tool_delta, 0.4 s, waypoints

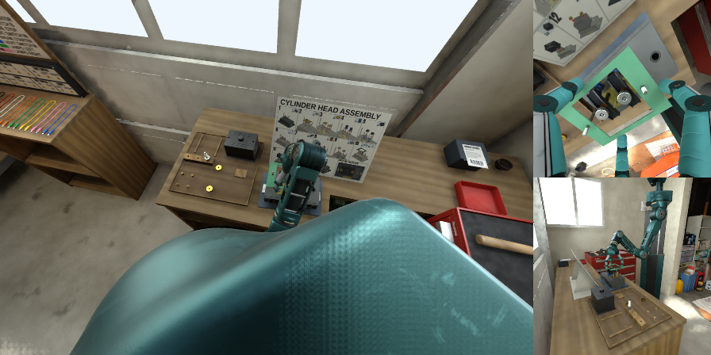R 91 634 346, 0 100 0, 19 0 -98, 121, tips 0 -70 153, 58 34 152, -60 35 152. Base. Head -39 61. Camera 1648, 0 88 48, 100 0 0

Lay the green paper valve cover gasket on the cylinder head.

R500500546500500500485t500505500i498497500m503496501
